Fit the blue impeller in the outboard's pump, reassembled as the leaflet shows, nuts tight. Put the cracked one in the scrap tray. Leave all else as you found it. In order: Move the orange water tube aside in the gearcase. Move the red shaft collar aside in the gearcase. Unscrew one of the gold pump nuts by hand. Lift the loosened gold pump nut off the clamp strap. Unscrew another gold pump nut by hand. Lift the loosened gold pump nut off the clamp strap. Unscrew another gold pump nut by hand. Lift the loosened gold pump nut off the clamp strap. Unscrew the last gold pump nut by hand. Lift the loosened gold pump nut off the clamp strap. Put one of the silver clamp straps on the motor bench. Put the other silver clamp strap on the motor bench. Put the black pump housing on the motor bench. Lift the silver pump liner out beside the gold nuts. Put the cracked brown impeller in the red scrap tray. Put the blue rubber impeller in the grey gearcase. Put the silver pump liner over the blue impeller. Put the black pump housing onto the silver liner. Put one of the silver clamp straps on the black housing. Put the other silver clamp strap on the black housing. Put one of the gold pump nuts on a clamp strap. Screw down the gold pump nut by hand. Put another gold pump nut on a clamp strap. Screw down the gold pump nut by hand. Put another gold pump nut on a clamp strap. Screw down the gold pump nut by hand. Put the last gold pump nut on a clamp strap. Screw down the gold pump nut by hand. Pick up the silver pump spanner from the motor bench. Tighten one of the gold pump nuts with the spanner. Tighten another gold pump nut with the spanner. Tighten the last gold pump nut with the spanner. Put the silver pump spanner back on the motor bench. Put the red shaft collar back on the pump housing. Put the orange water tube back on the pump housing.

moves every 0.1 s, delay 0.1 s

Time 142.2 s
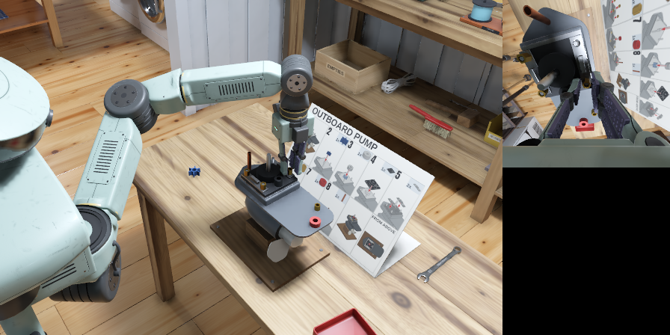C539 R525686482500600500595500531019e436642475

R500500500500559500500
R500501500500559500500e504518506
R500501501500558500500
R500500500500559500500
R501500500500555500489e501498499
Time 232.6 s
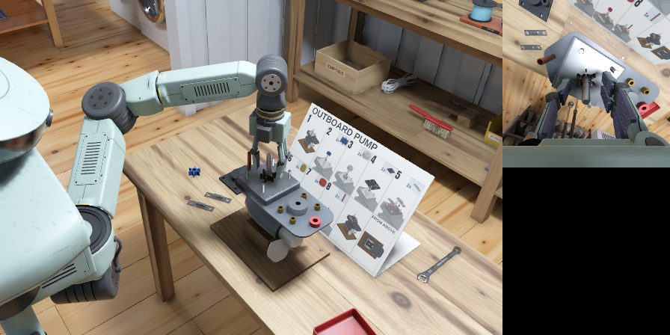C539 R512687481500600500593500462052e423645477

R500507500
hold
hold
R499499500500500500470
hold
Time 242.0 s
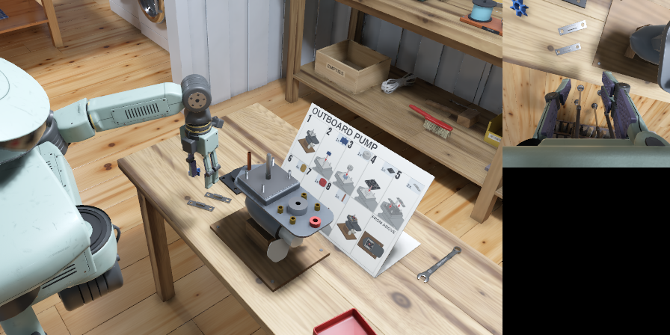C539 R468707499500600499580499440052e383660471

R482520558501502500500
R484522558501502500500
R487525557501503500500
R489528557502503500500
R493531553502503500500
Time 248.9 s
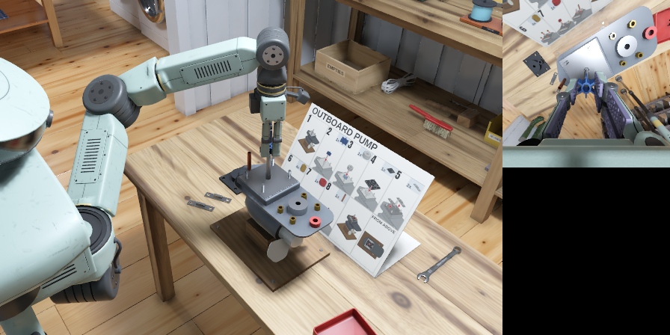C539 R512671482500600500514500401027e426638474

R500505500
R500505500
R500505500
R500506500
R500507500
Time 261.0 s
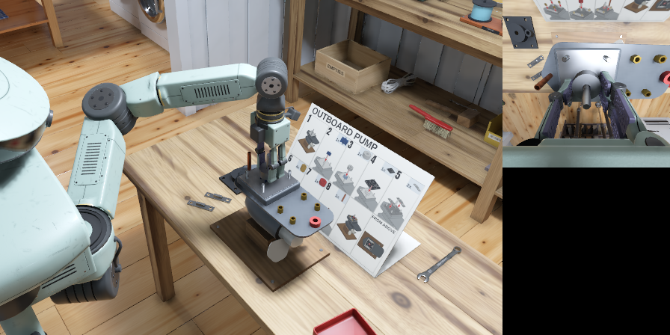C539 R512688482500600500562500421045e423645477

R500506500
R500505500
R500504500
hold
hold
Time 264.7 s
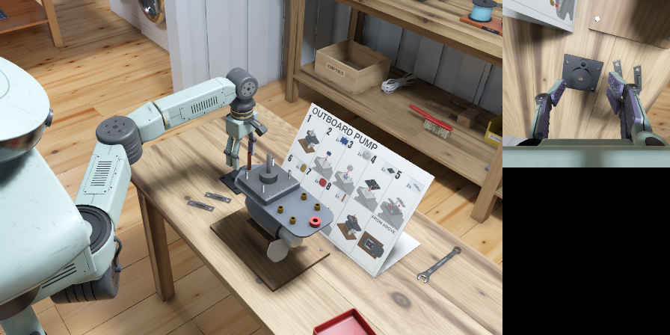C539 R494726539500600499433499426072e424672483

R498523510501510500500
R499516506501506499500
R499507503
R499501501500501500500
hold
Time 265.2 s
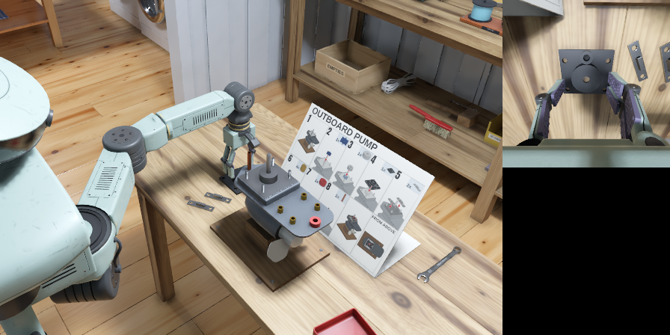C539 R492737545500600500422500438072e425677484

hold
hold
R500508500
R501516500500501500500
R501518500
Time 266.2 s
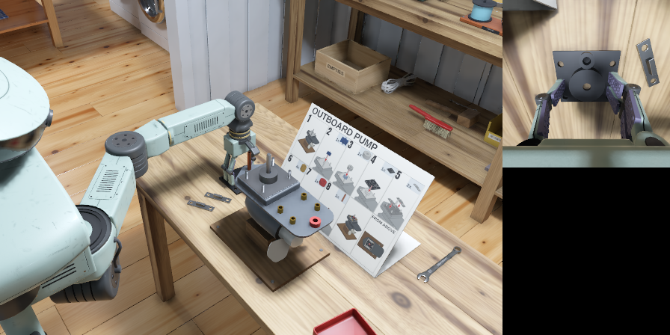C539 R492745545500600500421500439072e426681484

hold
hold
hold
hold
hold
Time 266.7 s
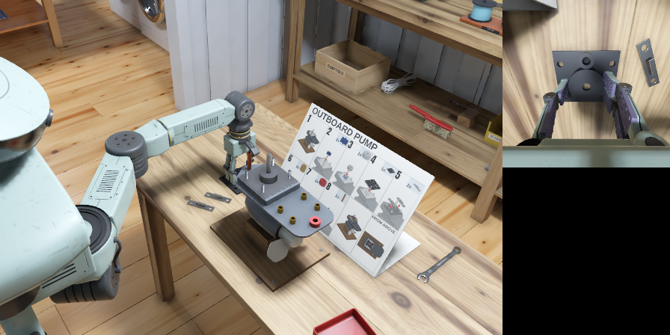C539 R492745545500600500421500439056e426681484

hold
hold
R500490499
R500479499
R500466499
R500457498
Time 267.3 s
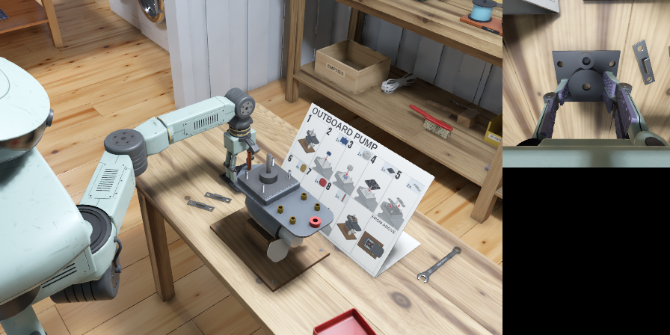C539 R492741544500600500421500439056e425679484

R502449494
R503443489
R505440484
R506442481
R507445476
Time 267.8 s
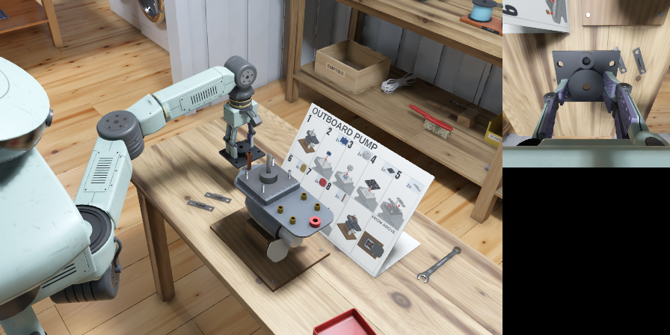C539 R494713540500600500421500439056e425665483

R509447471
R510450468
R511452464
R513457459
R514460455
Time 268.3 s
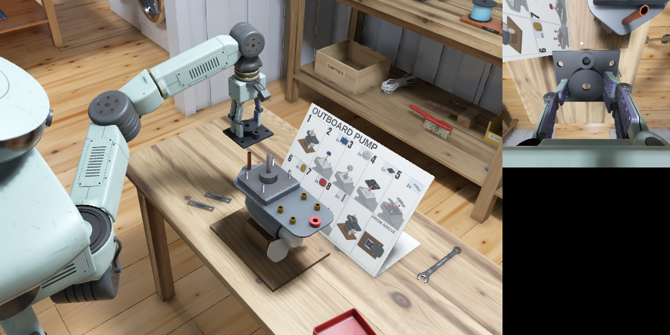C539 R498686526500600500421500439056e425650479

R515465451
R516470449499499500500
R516477448
R515484449
R513495456
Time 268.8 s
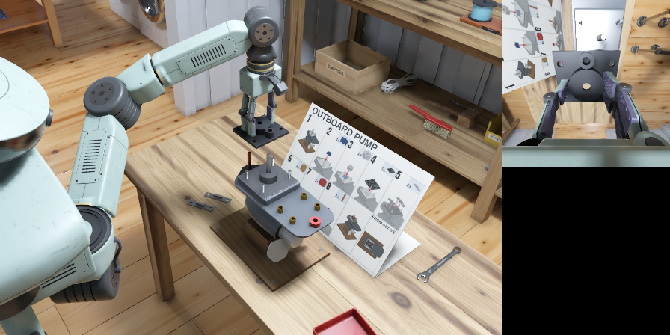C539 R507666497500600501421500438056e426639475

R511504466
R507514479
R503520491
R501520498
R501516500
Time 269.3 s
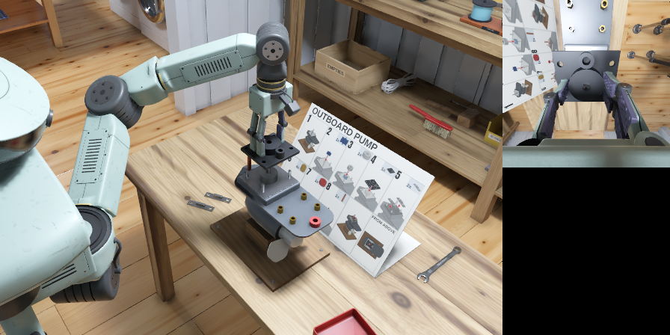C539 R511668482500600500421500438056e427639475

R500509500
R500502500
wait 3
R500500500
R500501500500501500500
R500503500
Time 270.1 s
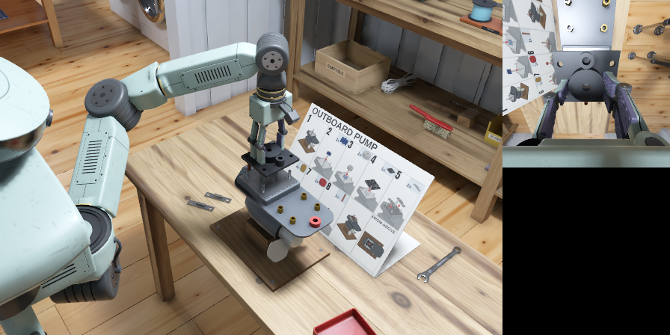C539 R512674481500600500421500438056e426642476

R500504500
R500505500
R499505500
R499506500
R500506500
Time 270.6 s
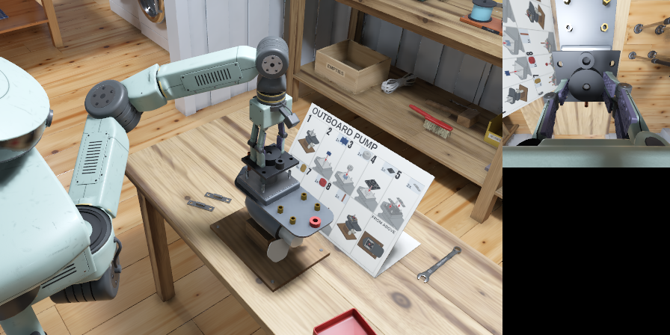C539 R512676481500600500421500439056e426643476

R500505500
R500505500
R500505500
R500505500
R500505500
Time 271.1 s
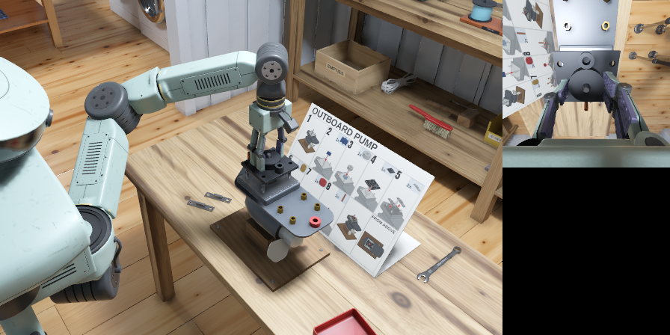C539 R512679482500600500421500439056e425644477

R500505500
R500505500
R500505500
R500505500
R500505500
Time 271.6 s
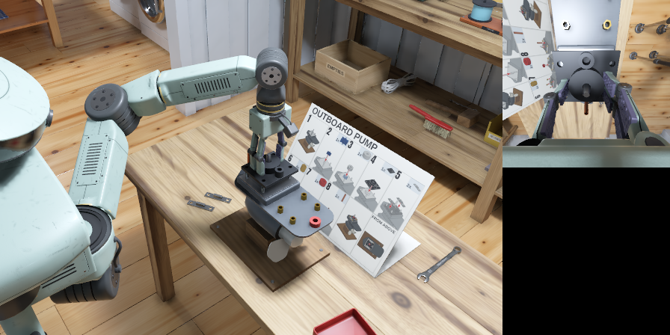C539 R512682482500600500421500439056e425646478

R500505500
R500505500
R500506500
R500506500
R500505500
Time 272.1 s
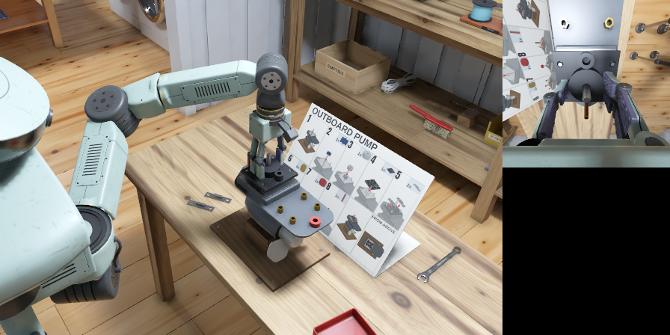C539 R512686482500600500421500439056e424647478

R500505500
R500505500
R500505500
R500504500
hold
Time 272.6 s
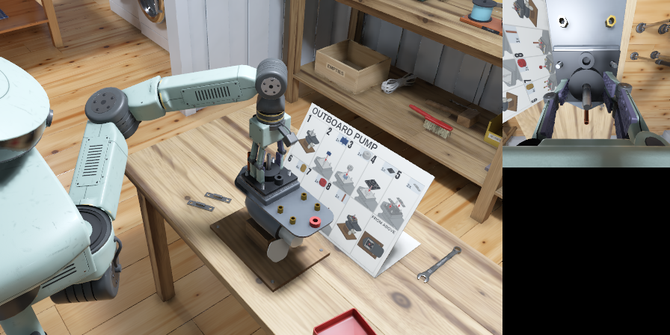C539 R512689482500600500421500439056e424649479

hold
R500500500
hold
R500500500500500500516
hold
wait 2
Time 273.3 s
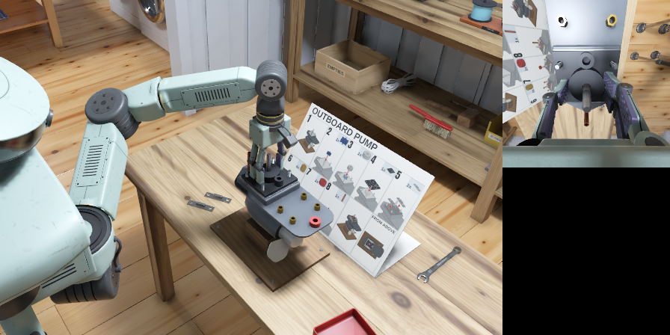C539 R512689482500600500421500439060e424649479

hold
hold
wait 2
R500491500
R500482500500500500521
R498478502500502500500
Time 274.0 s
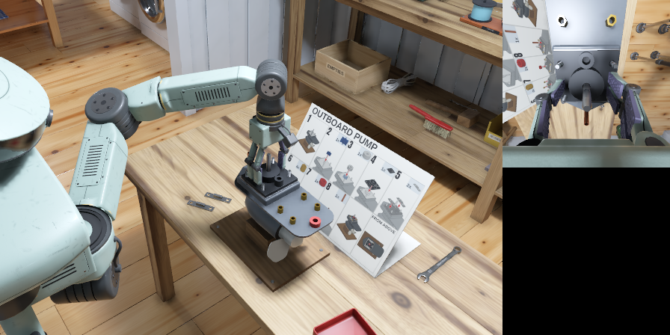C539 R512688482500600500421500439072e424648479

R496480507500505500500
R490486517500508500500
R483494527500510500500
R473503535500513500500
R466511537500515500500e471504499
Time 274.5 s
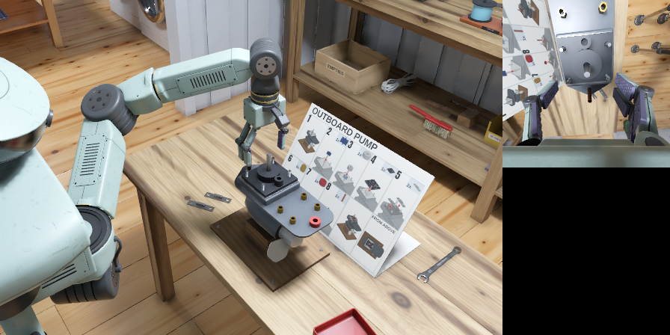C539 R507679489500600500414500448093e422646478

R461520537501517500500e465506498
R458526533501518500500
R458534528500519500500e462513497
R459539523500519500500e462511494
R462542516500518500500
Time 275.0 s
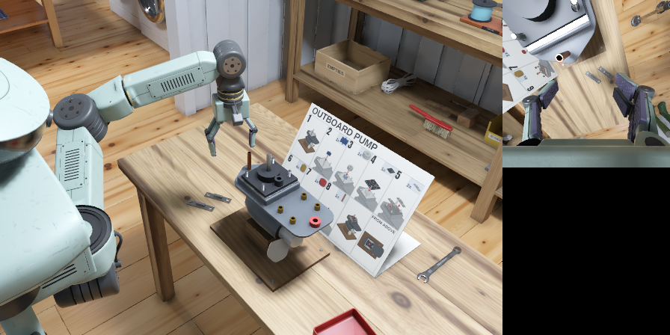C539 R486691507500600500402500478093e404652477

R464547513500518501500
R469551509501518500500
R475552506501518500500
R480552504500517500500
R487548502500515500500
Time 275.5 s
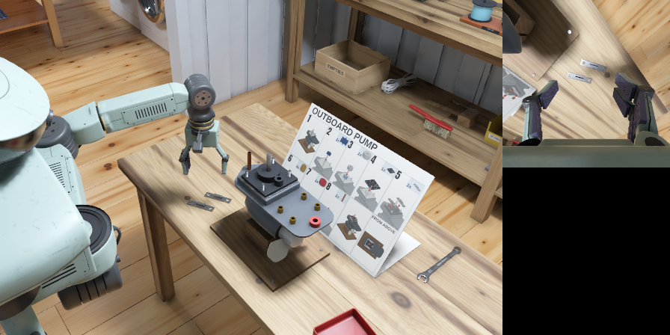C539 R468718513500600500401500514093e387666474

R492541500500513501500
R495532500500510501500
R498521500500506500500
R499513500500503500500
R500508500501502500500
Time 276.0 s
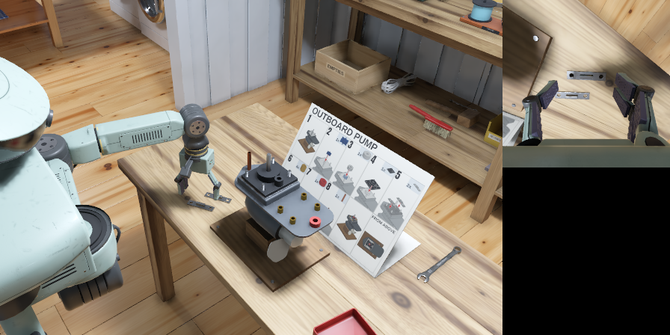C539 R464738514500600499406500534093e383677473

R500506500501502500500
hold
R500501500
hold
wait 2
R500509500
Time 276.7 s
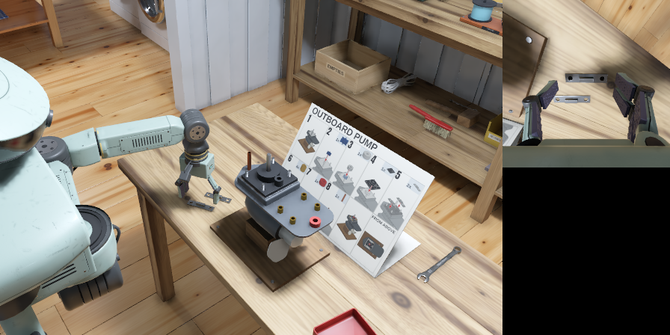C539 R464741514500600500407500537093e383678473

R500518501500501500500
R500520501
R500516500
R500508500
hold
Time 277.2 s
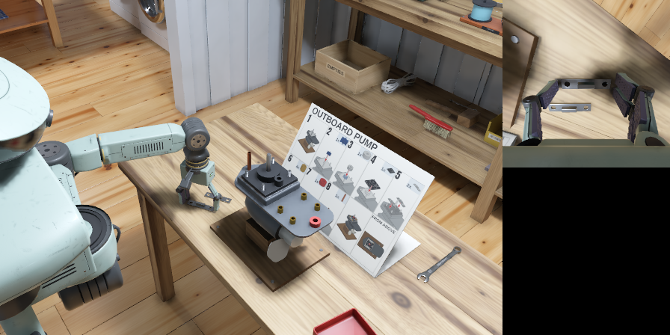C539 R464748514500600500408500538093e383681473

hold
R500500500500500500483
hold
hold
hold
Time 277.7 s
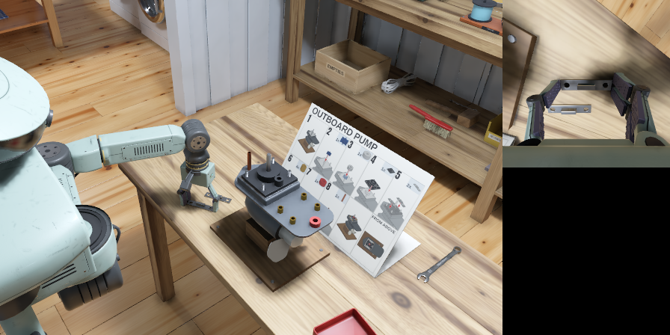C539 R464749514500600500408500538084e383682473

hold
hold
hold
R500500500500500500490
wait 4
R500490500
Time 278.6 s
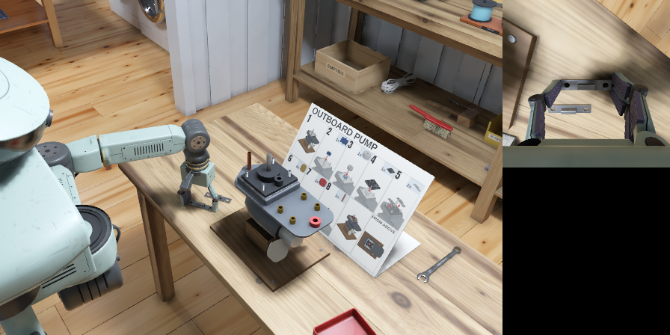C539 R464749514500600500407500538083e383682473

R500479500500501500500
R502467501500503500500
R505457503499505500500
R512449506499507500500
R518446508500508500500
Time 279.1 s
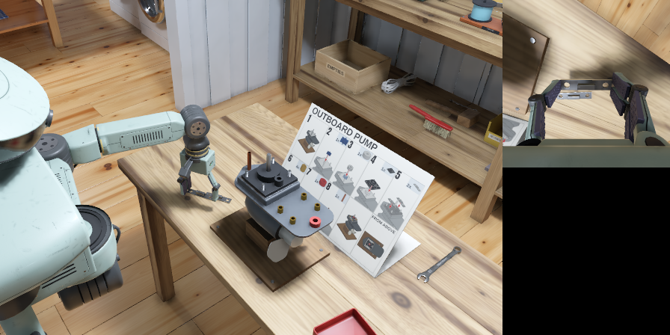C539 R465735515500600500409500542083e384675474

R525444510500508500500
R530445510500508500500
R535449509500509500500
R539452507501509500500
R543457501501508500500
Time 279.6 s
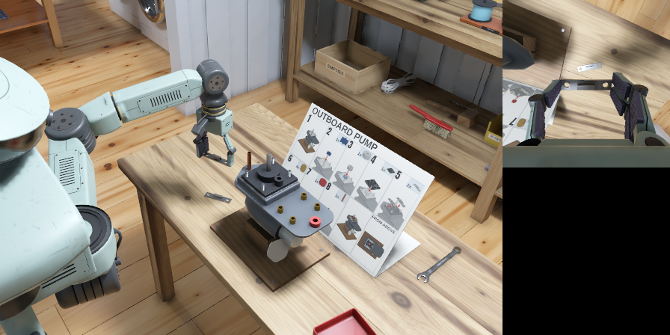C539 R479705520500600499417501556083e400660478

R547458495501508500500
R547464487501508500500
R548467477500509500500
R543475466500508500500
R539482457500508500500
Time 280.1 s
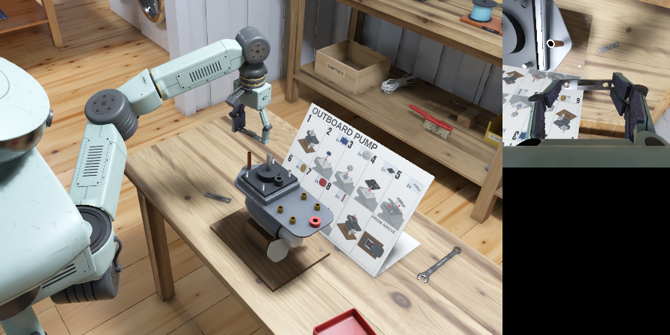C539 R504684515500600500427500568083e425649479

R530491454500508500500
R522498454500507499500
R513506463500505499500
R507512473499504500500
R503514486
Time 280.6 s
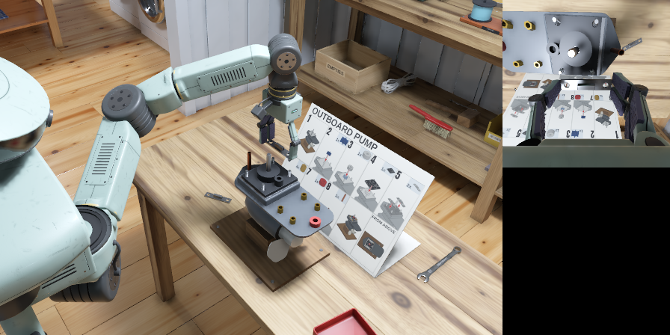C539 R519680492500600501437499577083e434646477

R501513496499501500500
R500508500
hold
hold
R499500500
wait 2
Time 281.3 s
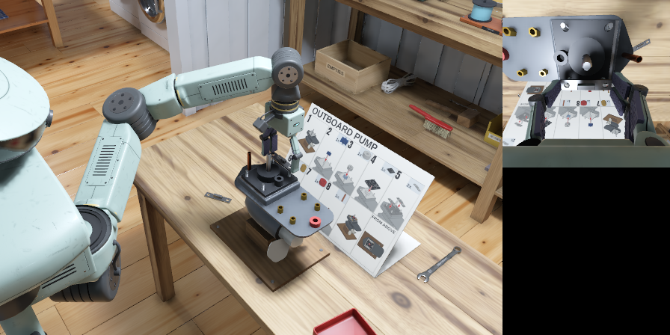C539 R520685488500600500438500579083e434648478

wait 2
R500501501500501500500
R501503501
R501505500
R500505500
R499505500
